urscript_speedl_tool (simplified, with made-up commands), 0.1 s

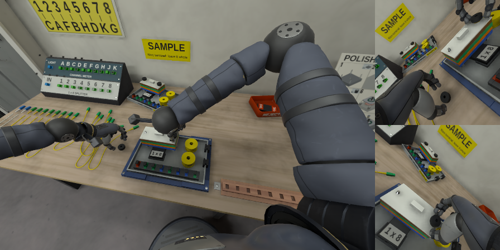R -61 442 345, 0 100 0, 9 0 100, 39, tips 12 20 124, 24 73 125, 6 74 126, -10 41 60, -21 40 54. L -312 494 338, 0 100 0, -42 0 -91, 44, tips 15 -17 125, 24 -76 125, 6 -76 125, -10 -40 66, -21 -39 59. Base. Head -15 48. Camera 1332, 0 74 67, 100 0 0

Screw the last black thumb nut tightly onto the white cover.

right: speedl(in_tool([0.000, 0.000, -0.034, 0.00, 0.00, 0.00]), a=5)
right: rq_move(148)
right: set_thumb([0.009, 0.002, 0.000])
right: set_index([0.000, 0.000, 0.000])
right: set_middle([0.000, 0.000, 0.000])
right: set_ring([0.000, -0.012, 0.021])
right: set_little([0.000, 0.000, 0.000])
left: speedl(in_tool([0.008, 0.003, 0.025, 0.00, 0.00, 0.00]), a=5)
left: rq_move(153)
left: set_thumb([-0.001, -0.030, 0.000])
left: set_index([0.000, 0.026, 0.000])
left: set_middle([0.000, 0.025, 0.000])
left: set_ring([0.000, 0.000, 0.000])
left: set_little([0.000, 0.000, 0.000])
set_base([0.000, 0.000, 0.00])
set_head([0.00, 0.00])
